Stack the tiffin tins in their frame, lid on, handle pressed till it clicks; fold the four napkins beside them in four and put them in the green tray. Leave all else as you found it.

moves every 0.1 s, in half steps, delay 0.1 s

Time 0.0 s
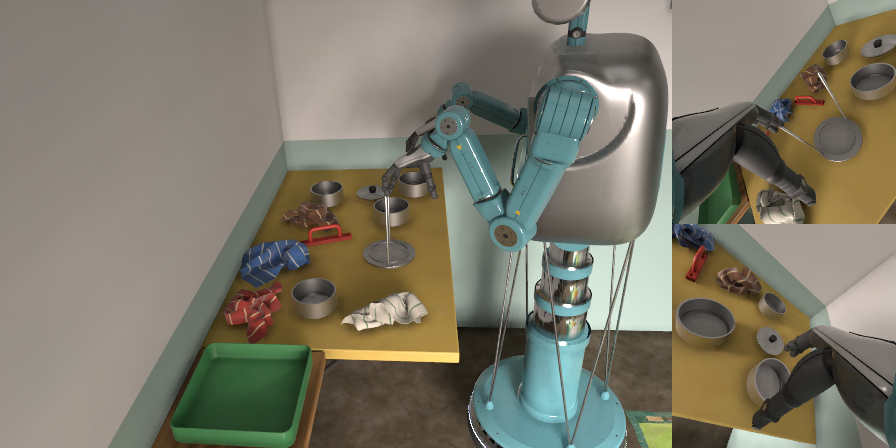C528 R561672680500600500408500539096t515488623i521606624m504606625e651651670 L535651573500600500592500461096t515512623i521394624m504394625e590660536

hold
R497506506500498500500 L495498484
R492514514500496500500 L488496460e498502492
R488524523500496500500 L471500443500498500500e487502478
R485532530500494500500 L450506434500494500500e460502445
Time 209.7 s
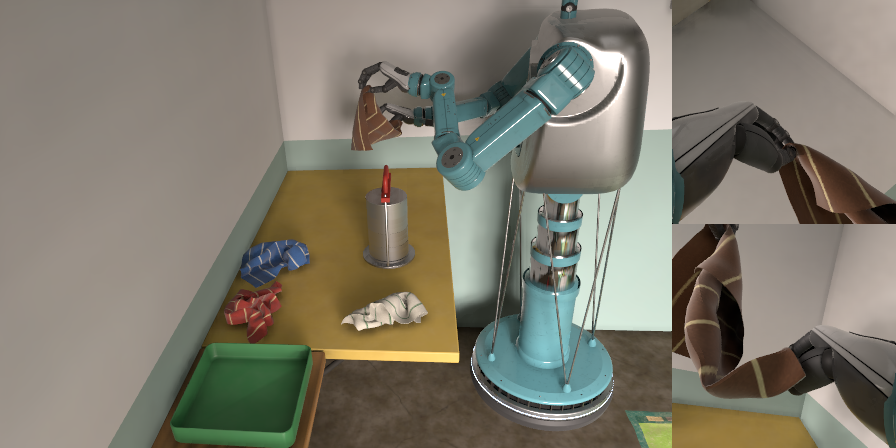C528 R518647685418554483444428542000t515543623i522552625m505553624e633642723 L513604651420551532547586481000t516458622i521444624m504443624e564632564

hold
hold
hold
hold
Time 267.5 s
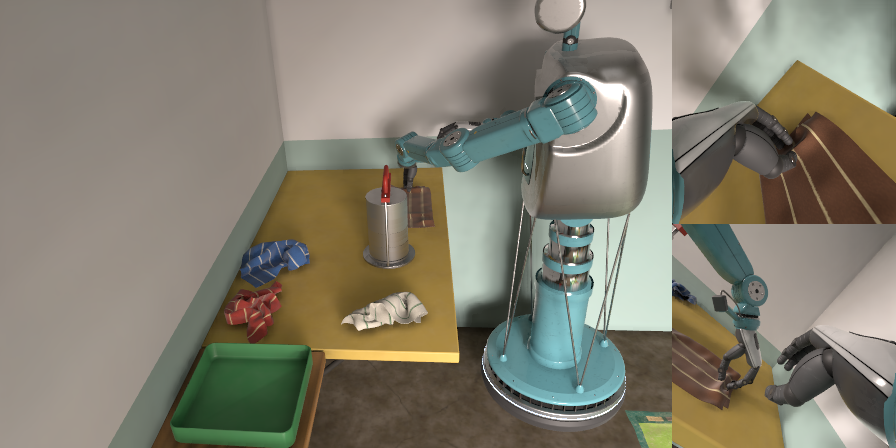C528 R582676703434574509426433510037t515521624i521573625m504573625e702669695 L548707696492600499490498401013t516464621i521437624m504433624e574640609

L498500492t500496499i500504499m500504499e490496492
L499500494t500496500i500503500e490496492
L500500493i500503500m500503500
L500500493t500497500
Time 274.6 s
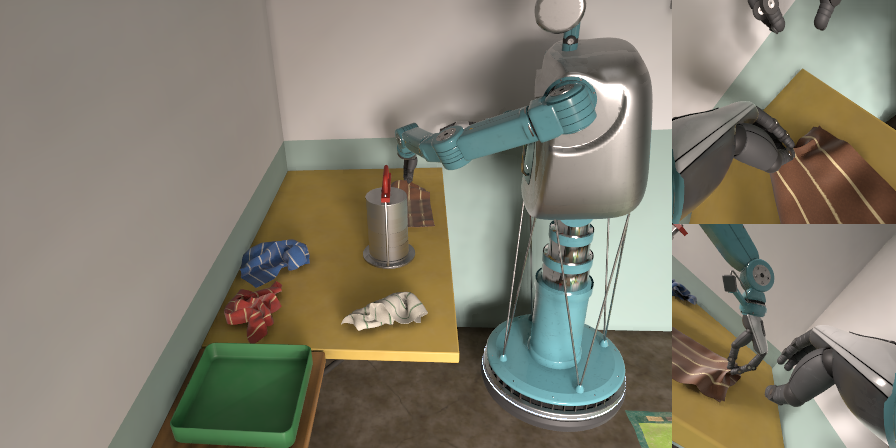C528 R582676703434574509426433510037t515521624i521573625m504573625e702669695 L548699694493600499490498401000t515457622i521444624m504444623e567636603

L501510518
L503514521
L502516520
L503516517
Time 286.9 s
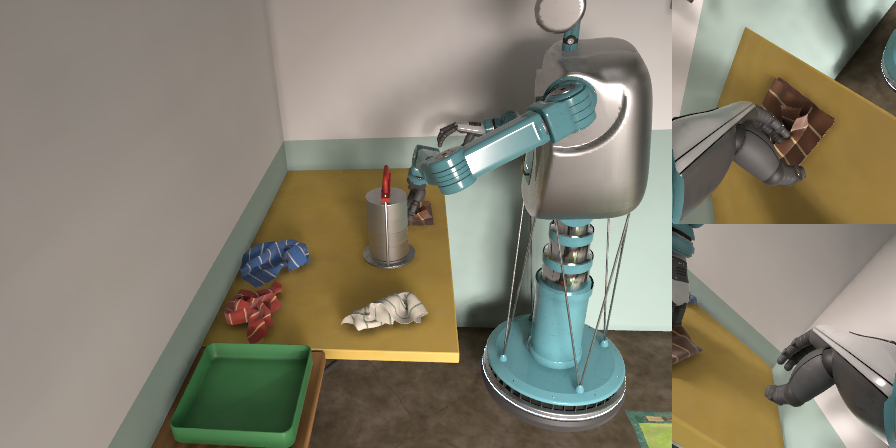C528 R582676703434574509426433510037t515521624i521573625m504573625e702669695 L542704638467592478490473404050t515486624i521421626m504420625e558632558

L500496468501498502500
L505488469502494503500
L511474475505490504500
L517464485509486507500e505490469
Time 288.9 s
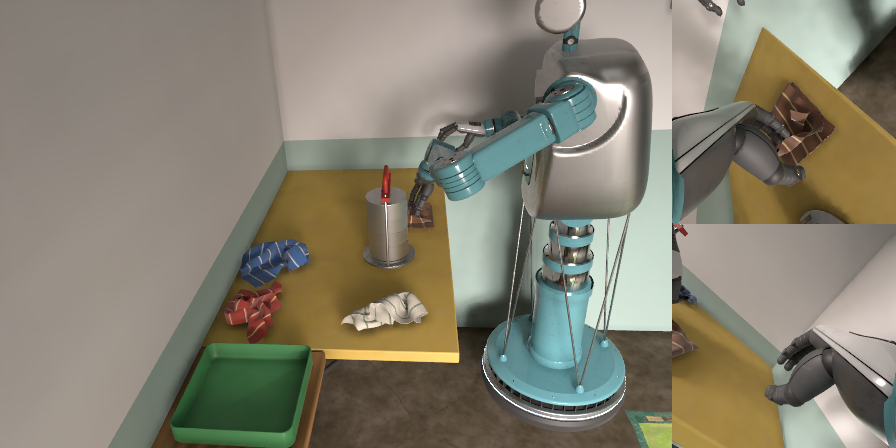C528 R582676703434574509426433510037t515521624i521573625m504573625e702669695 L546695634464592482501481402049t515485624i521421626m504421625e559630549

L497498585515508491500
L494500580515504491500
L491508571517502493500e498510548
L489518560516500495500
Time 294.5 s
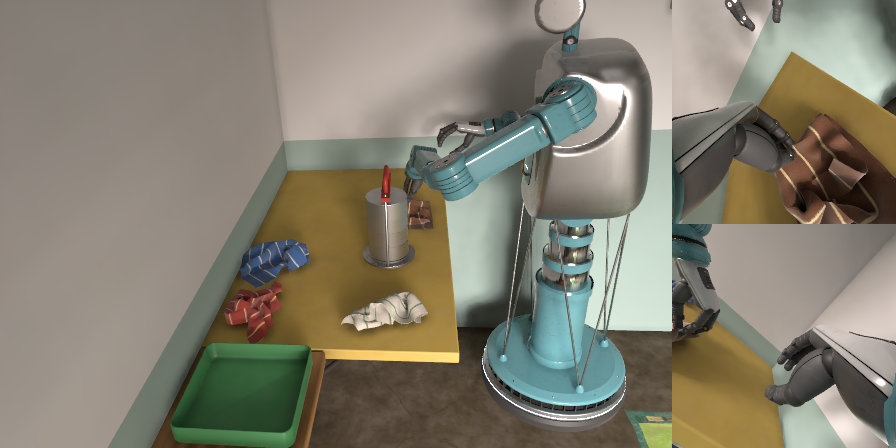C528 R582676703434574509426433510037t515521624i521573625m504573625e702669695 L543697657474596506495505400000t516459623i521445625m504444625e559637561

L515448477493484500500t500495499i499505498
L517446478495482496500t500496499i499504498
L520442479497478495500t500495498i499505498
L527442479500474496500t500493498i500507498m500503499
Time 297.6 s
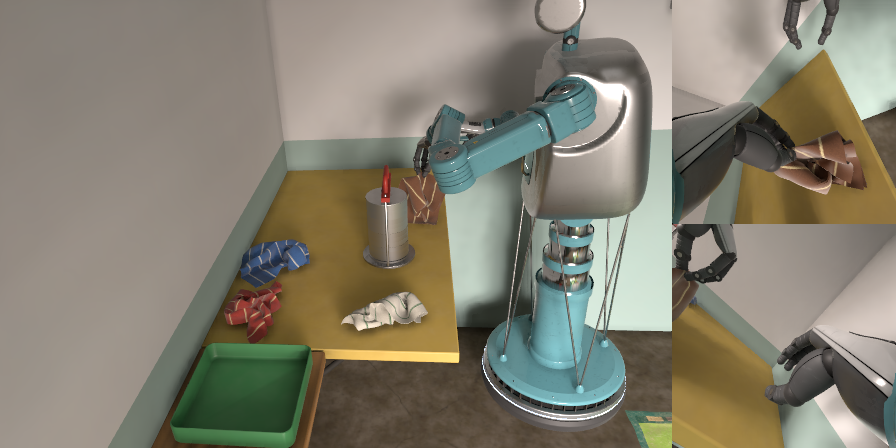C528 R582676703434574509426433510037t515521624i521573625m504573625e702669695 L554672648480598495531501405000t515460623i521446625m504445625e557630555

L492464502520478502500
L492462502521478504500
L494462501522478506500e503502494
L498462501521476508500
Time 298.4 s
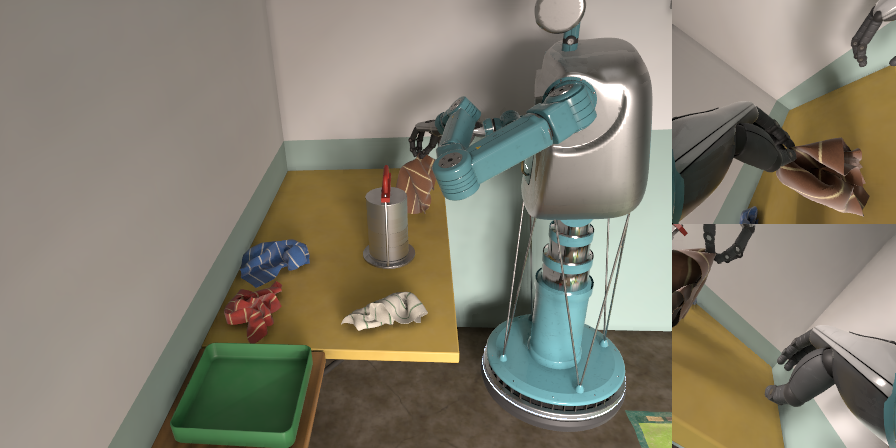C528 R582676703434574509426433510037t515521624i521573625m504573625e702669695 L552656649471594517557531424000t515460623i521446625m504445625e559633553

L504468502520480514500
L504472502517484513500
L504482502512490509500
L501492502506494506500
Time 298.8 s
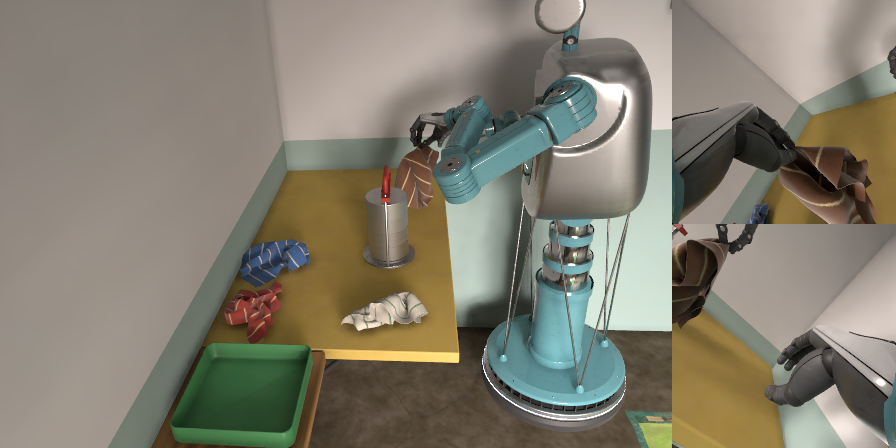C528 R582676703434574509426433510037t515521624i521573625m504573625e702669695 L552649650460588526563547439000t515460623i521446625m504445625e560637555

hold
hold
hold
hold
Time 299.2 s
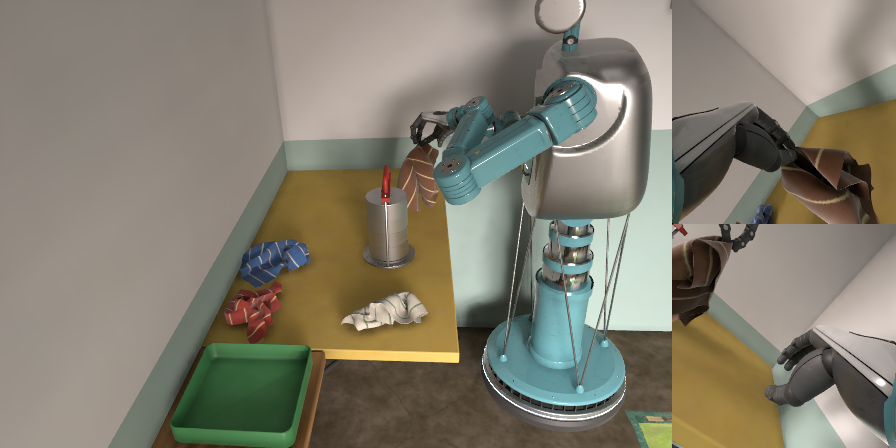C528 R582676703434574509426433510037t515521624i521573625m504573625e702669695 L552647650457586527564550442000t515460623i521446625m504445625e560638557

hold
hold
hold
hold
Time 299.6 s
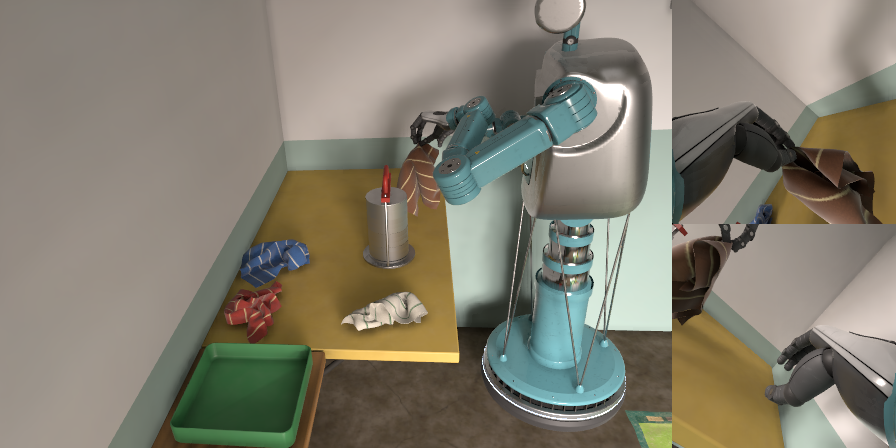C528 R582676703434574509426433510037t515521624i521573625m504573625e702669695 L552647650457586527564550442000t515460623i521446625m504445625e560637557

hold
hold
hold
hold
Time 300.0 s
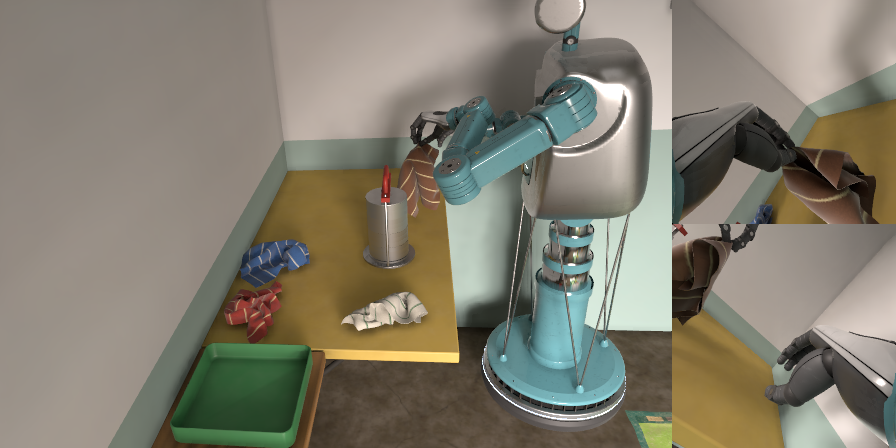C528 R582676703434574509426433510037t515521624i521573625m504573625e702669695 L552647650457586527564550442000t515460623i521446625m504445625e560637557

hold
hold
hold
hold
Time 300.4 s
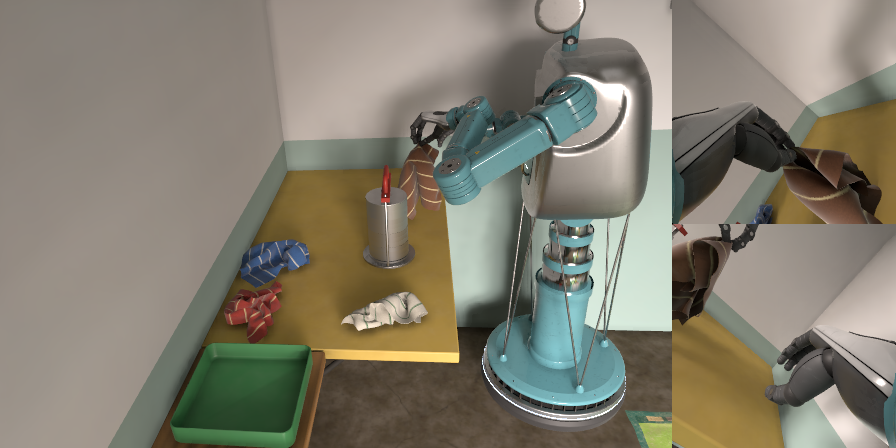C528 R582676703434574509426433510037t515521624i521573625m504573625e702669695 L552647650457586527564550442000t515460623i521446625m504445625e560637557

hold
hold
hold
hold
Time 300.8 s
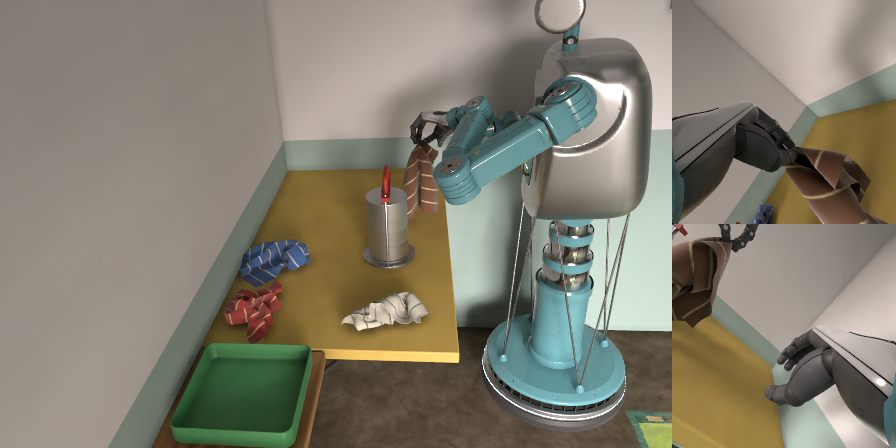C528 R582676703434574509426433510037t515521624i521573625m504573625e702669695 L552647650457586527564550442000t515460623i521446625m504445625e560637557

hold
hold
hold
hold
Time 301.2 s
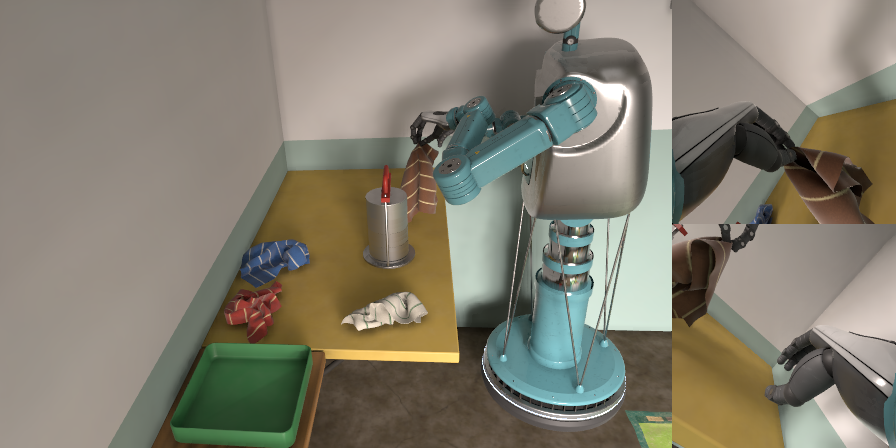C528 R582676703434574509426433510037t515521624i521573625m504573625e702669695 L552647650457586527564550442000t515460623i521446625m504445625e560637557

hold
hold
hold
hold
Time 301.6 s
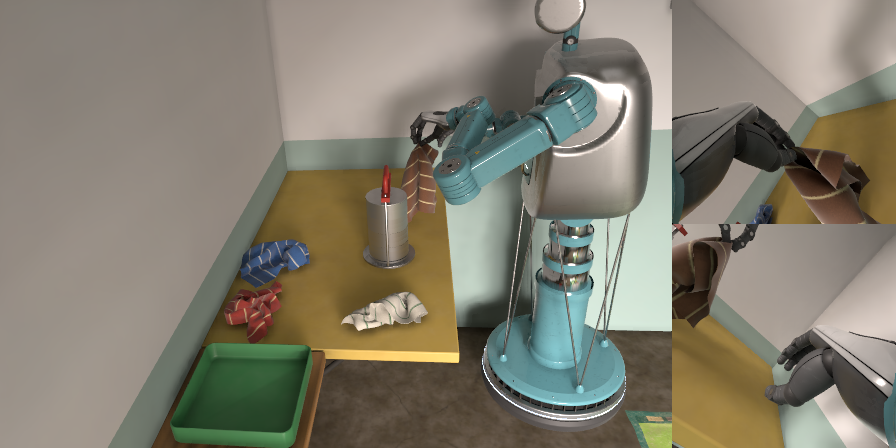C528 R582676703434574509426433510037t515521624i521573625m504573625e702669695 L552647650457586527564550442000t515460623i521446625m504445625e560637557

hold
hold
hold
hold
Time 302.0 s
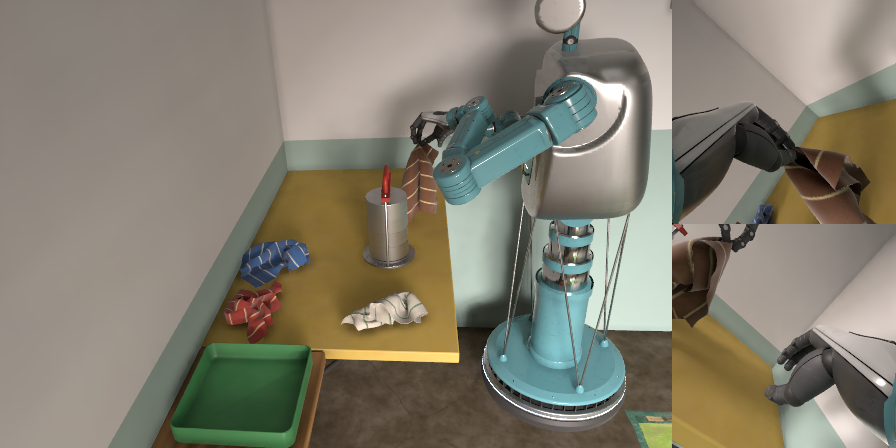C528 R582676703434574509426433510037t515521624i521573625m504573625e702669695 L552647650457586527564550442000t515460623i521446625m504445625e560637557

hold
hold
hold
R500496500 Le500490496
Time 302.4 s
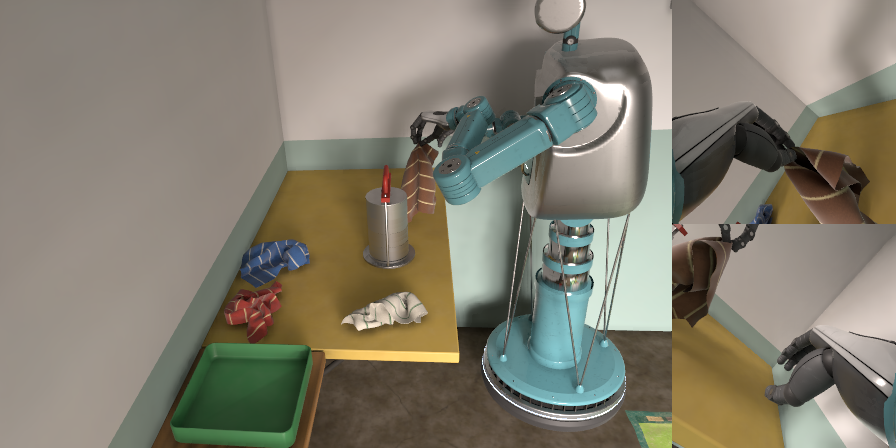C528 R582676703434574509426433510037t515521624i521573625m504573625e702669695 L552647650457586527564550442000t515460623i521446625m504445625e560637557

R500488500e500490500 Le505486492
R500478500e499482498 L500502500e510486489
R502472499e501478497 L500504500e513484487
R500468500e501472497 Le517480485
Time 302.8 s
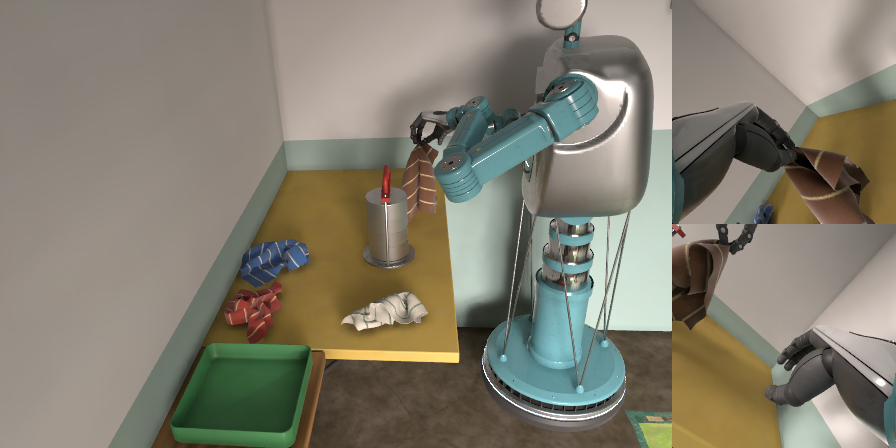C528 R582673703434574509426433510037t515521624i521573625m504573625e702667694 L552647650457586527563550441000t515460623i521446625m504445625e561635556

R500464500e500468500 Le520476486
R500462500e500464500 Le520474486
R500462500e500464500 Le518474487
R500464500e500466500 Le519474489
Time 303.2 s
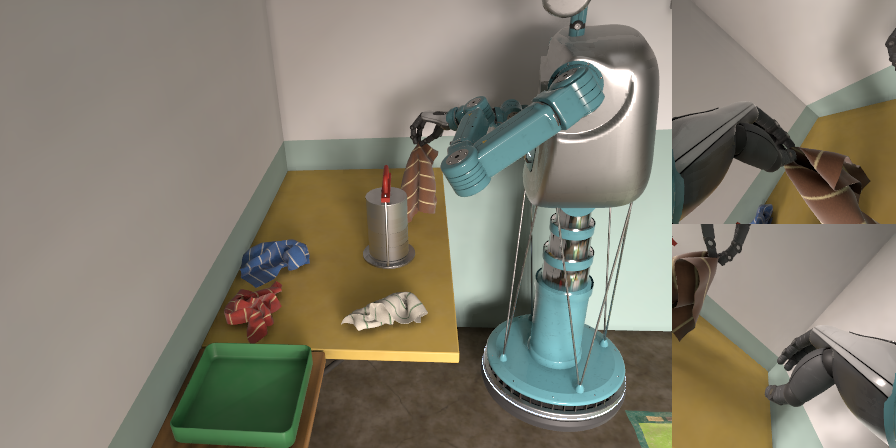C528 R582665703434574509426433510037t515521624i521573625m504573625e702660694 L552647650457586527563551441000t515460623i521446625m504445625e565630553

R500466500e500468500 L500500500e515476491
R500470500e500472500 Le514480492
R500476500e499478498 L500498500e510484494
R500484500e499484498 Le507488496
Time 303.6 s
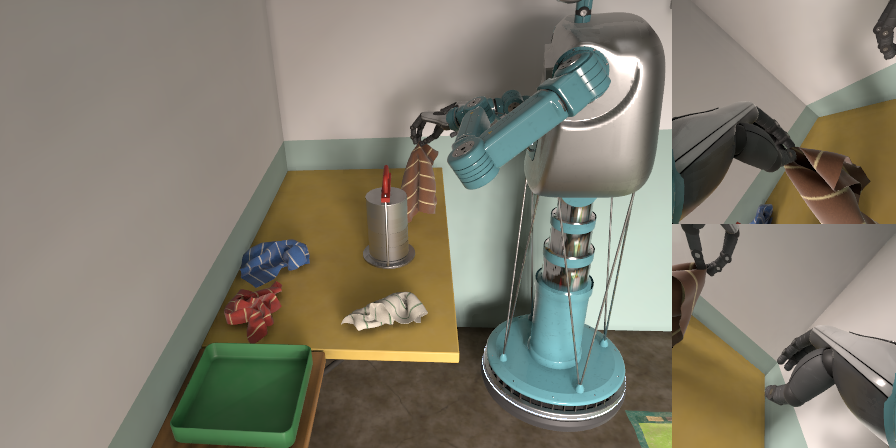C528 R582658703434574509426433510037t515521624i521573625m504573625e702654694 L552648650457586527564550441000t515460623i521446625m504445625e569625551

R500492500e500492500 L500498500
Re500498500
hold
hold
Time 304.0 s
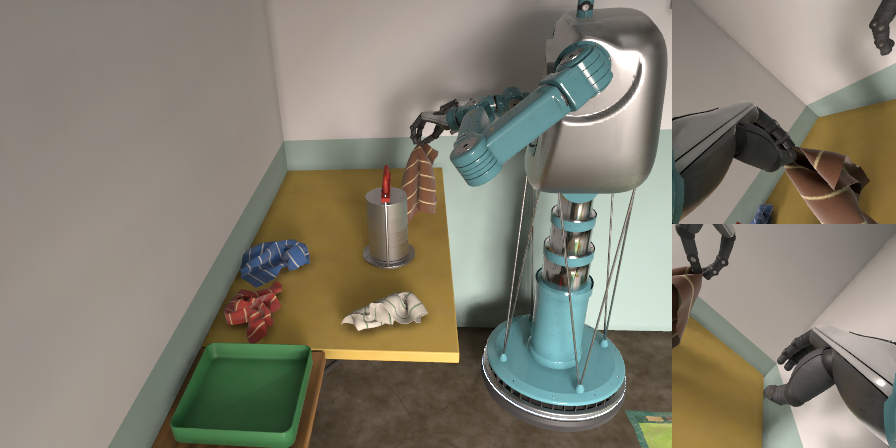C528 R582656703434574509426433510037t515521624i521573625m504573625e702651694 L552648650457586527564550442000t515460623i521446625m504445625e569623551

hold
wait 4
L511500498
L522500498
L534500499
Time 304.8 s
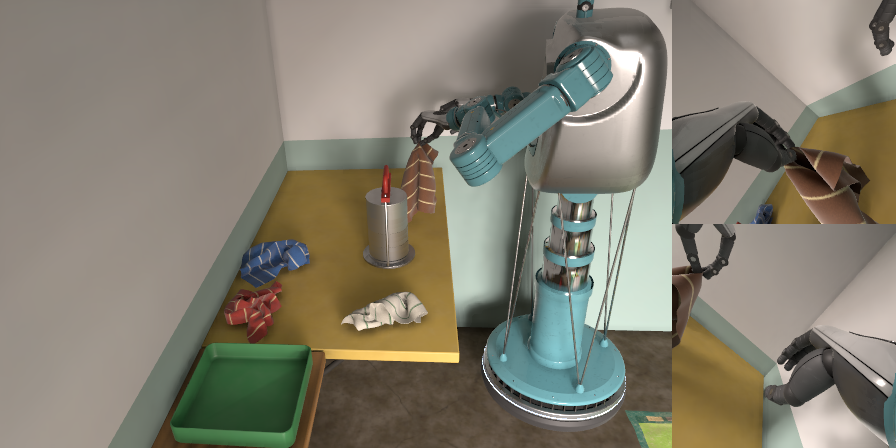C528 R582656703434574509426433510037t515521624i521573625m504573625e702651694 L553647650457586527564550442000t515460623i520446625m504445625e570624551

L541500499499502498500
L543500498
L541502499
L537508499
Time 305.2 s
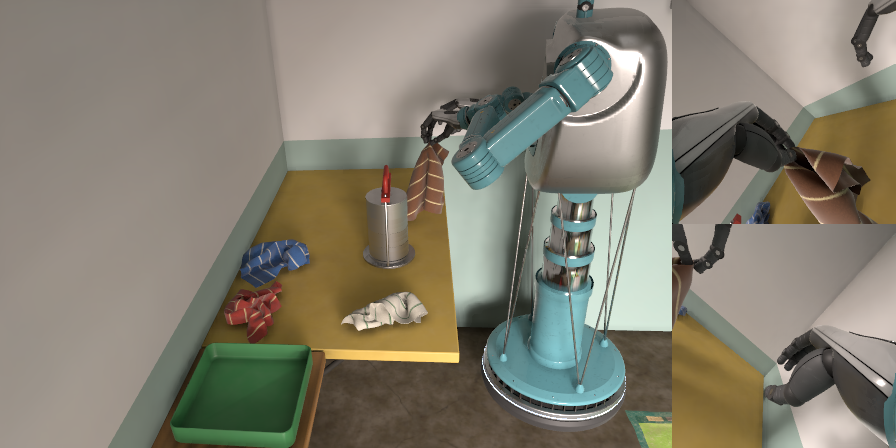C528 R582656703434574509426433510037t515521624i521573625m504573625e702651694 L561647649458586527563550441000t515460623i520446625m504445625e571627553

L530512499e508512509
L524518502e507510508
L520522502
L508526502
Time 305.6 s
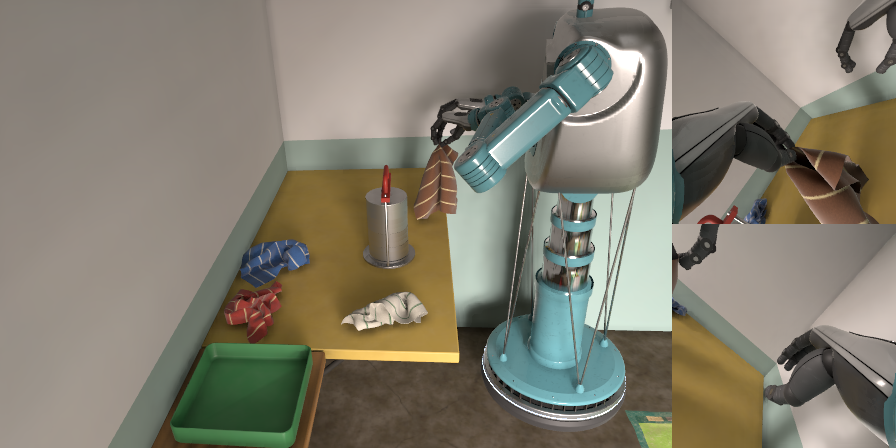C528 R582656703434574509426433510037t515521624i521573625m504573625e702651694 L568650649458586528563550441000t515460623i520446625m504445625e573630555

L497530502
L486530504
L481528504
L474530504
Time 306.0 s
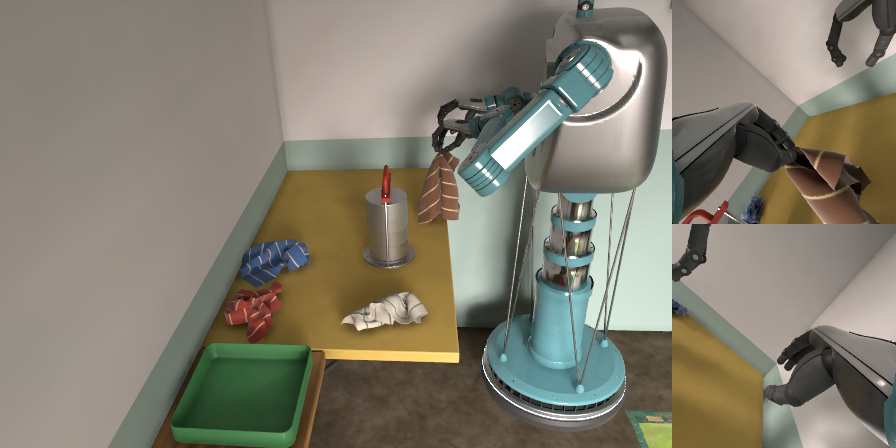C528 R582656703434574509426433510037t515521624i521573625m504573625e702651694 L567656650458586527563550441000t515460623i520446625m504445625e575632554

L468534505
L463538508498500497500e495494499
L458540508497500495500e490490503
L454538509496500493500t501494498i500505498m500502499
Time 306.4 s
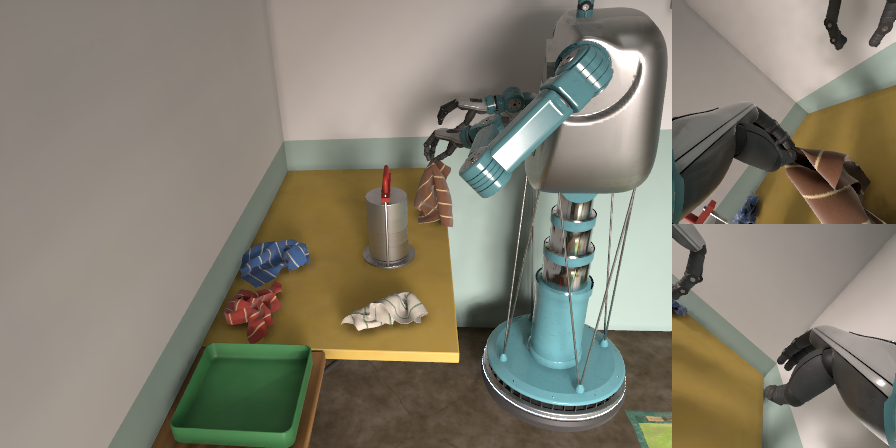C528 R582656702434574509426433510037t515521624i521573625m504573625e702651694 L561663651459587527564549440000t515460623i520446625m504445625e575632553

L454538509494500494500i500505499
L454538509494500494500t501493498i500506498
L454540509494500494500t502491497i500507498m501503499
L452542510494500494500t502488496i499508497m501504498
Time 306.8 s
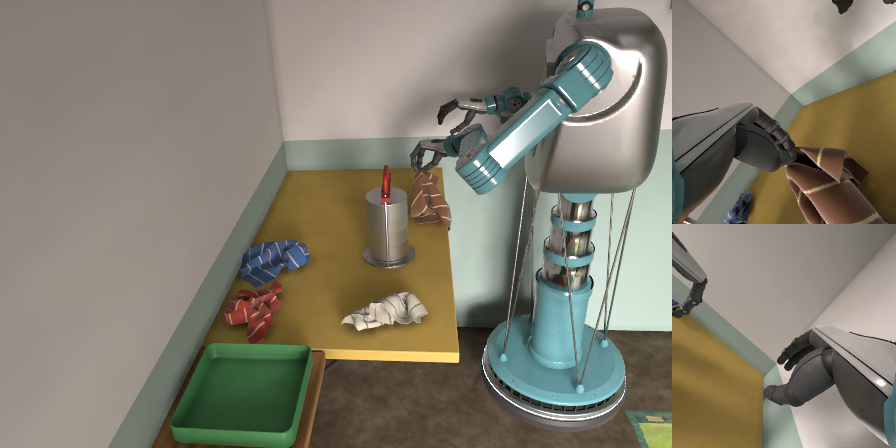C528 R582656703434574509426433510037t515521624i521573625m504573625e702651694 L551672653463590523566543439000t515460623i521446625m504446625e574630554

L452542510495500496500t502487495i499509496e491494517
L452542510497500495500t502485494i499511495m500505497e491494519
L452544510496500493500t502484494m500505498
L452544510495500496500
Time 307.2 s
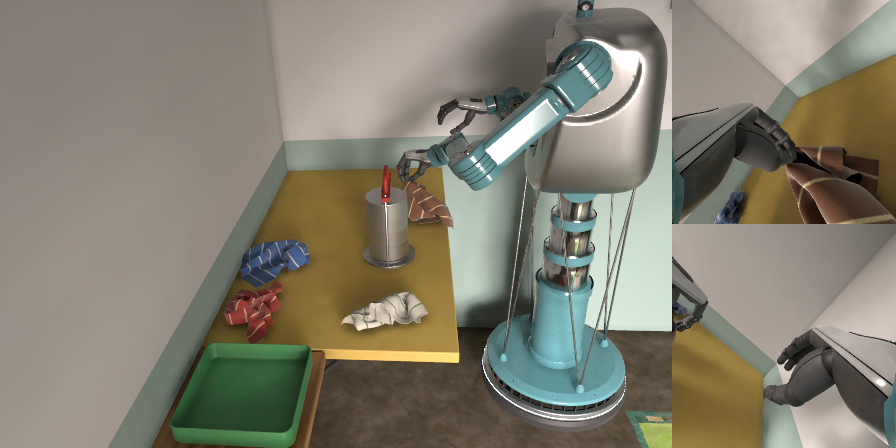C528 R582656703434574509426433510037t515521624i521573625m504573625e702651694 L541681655466592520568538437000t515460623i521446625m504446625e572630558

L452542510496500498500
L454542509498500497500
L458542508
L465540507
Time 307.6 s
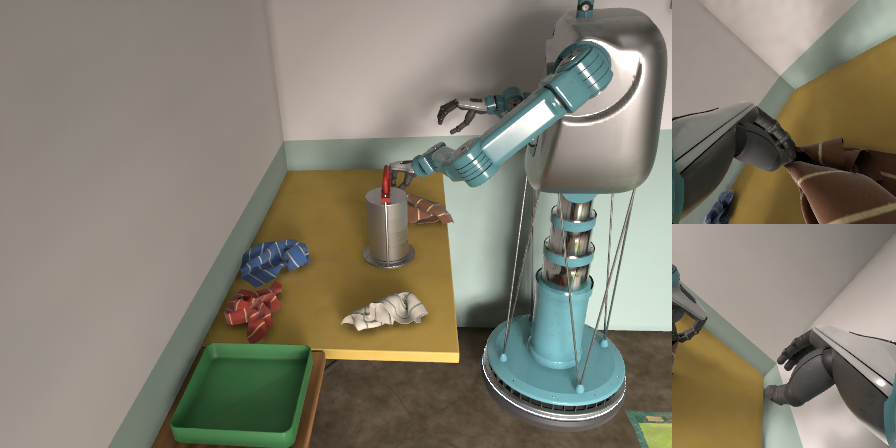C528 R582656703434574509426433510037t515521624i521573625m504573625e702652694 L531691657469594517569534436000t515459623i521447625m504447625e572630564

L469536507
L475528505
L483520503t502486495i499510496m500504498
L491512501t502488496i499509497
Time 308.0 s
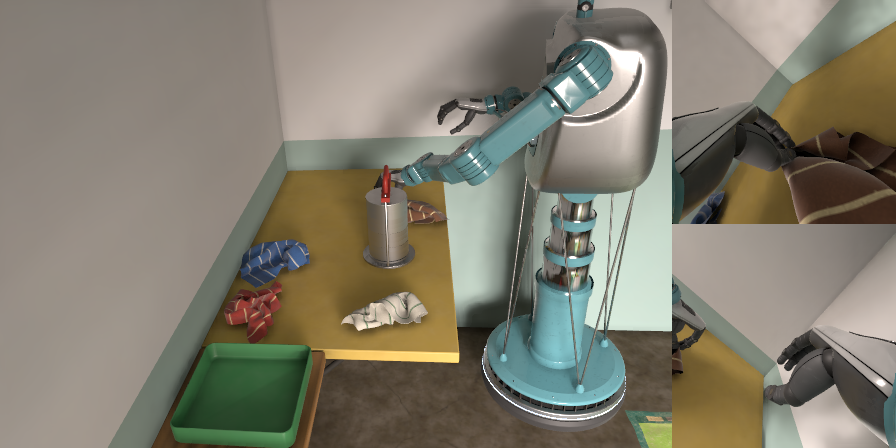C528 R582656703434574509426433510037t515521624i521573625m504573625e702652694 L524699659470594517569534436000t515459623i521447625m504447625e573632570

Lt501493498i499506498m500502499
Lt501494498i499505498
hold
hold
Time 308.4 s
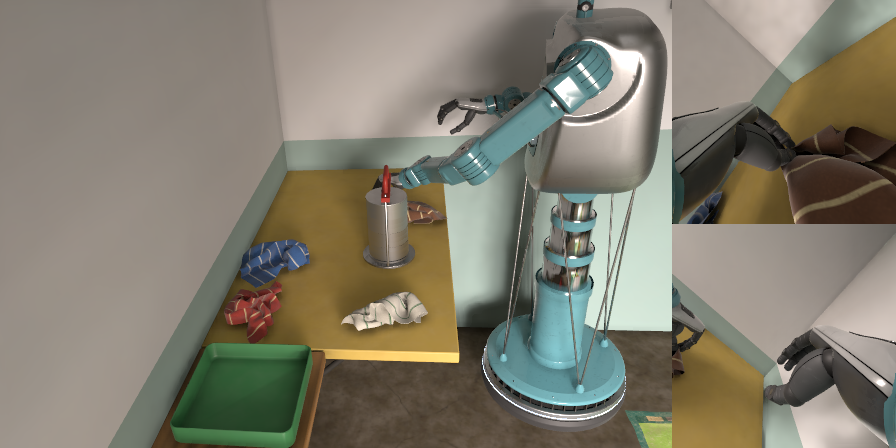C528 R582656703434574509426433510037t515521624i521573625m504573625e702652694 L523700659469594517569534436000t515460624i521446625m504446625e574633572

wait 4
Lt501495498m500501499
L500498500t501499500i500501500m500498500
Lt501505500i500496500m500495500
Lt500506500i500494500m500495500
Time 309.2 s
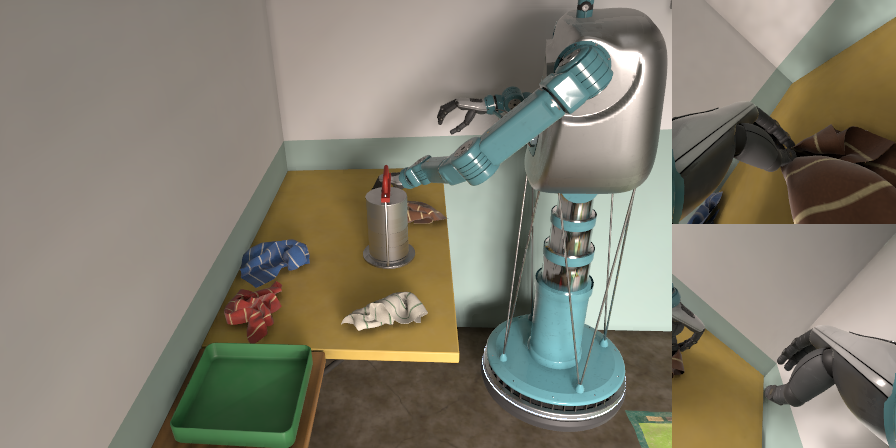C528 R582656703434574509426433510037t515521624i521573625m504573625e702652694 L523700659469594517569534436000t515460624i521446625m504445625e574633571

Lt500507500
Lt500504501
L500498500t500506501i500495501m500495501
L500496500t500509500i500491500m500491500e494492501
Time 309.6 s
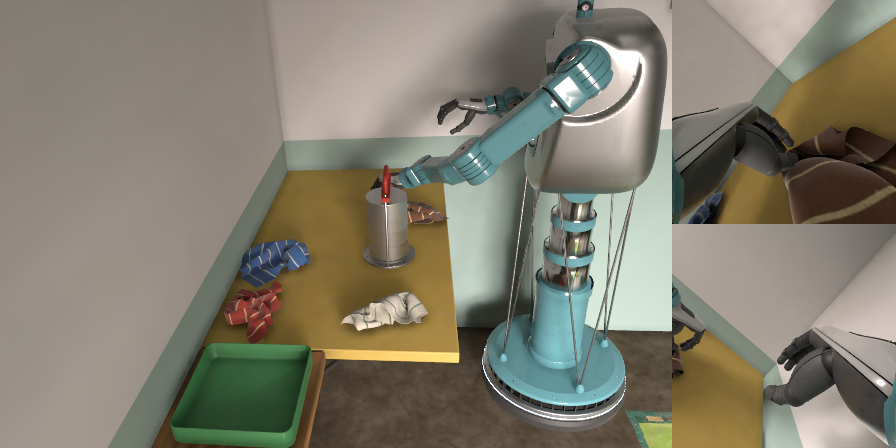C528 R582656703434574509426433510037t515521624i521573625m504573625e702652694 L523700659469594517569534436011t515467624i521440625m504441625e574633571

L504484500t500505500i500494500m500494500
L512462497t500508500i500492500m500491500
R500500500 L522446494t500502500i500498500m500498500
L530442492t500506500i500495500m500495500
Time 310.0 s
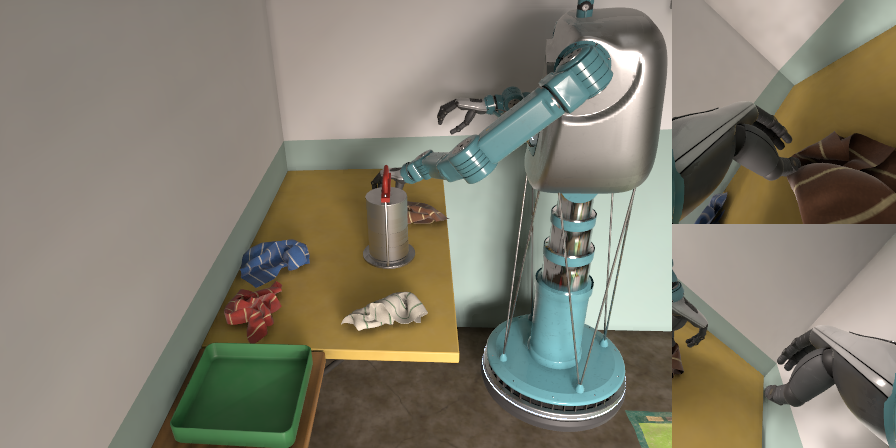C528 R582656703434574509426433510037t515521624i521573625m504573625e702651694 L525694658469594517569534436028t515474624i521432625m504431625e572631569

L542440485499502503500
L555434475502504508500e495484445
L566436463506506515500e504492435
L574444456508506521500e516502433
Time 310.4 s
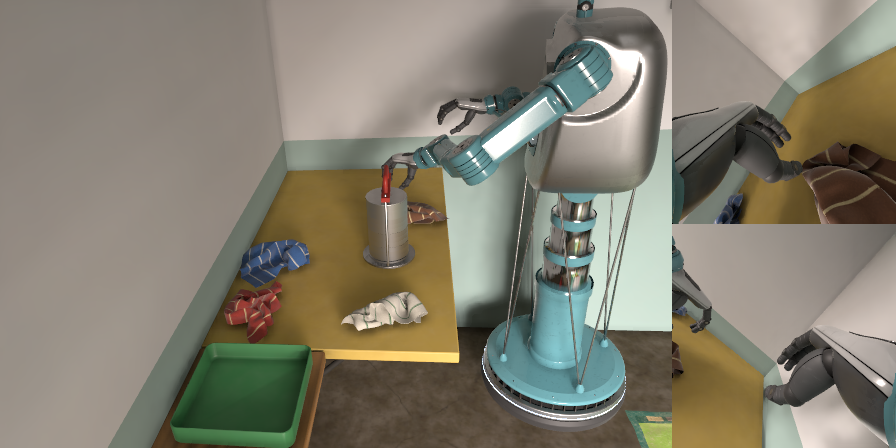C528 R582656703434574509426433510037t515521624i521573625m504573625e702651694 L535680654466592519566538436035t515479624i521428625m504428625e570627560

L576454448509506523500e527508431
L575464442508502521500e532510432
L572474434504498519500e537512436
L569482429503496517500e540508437
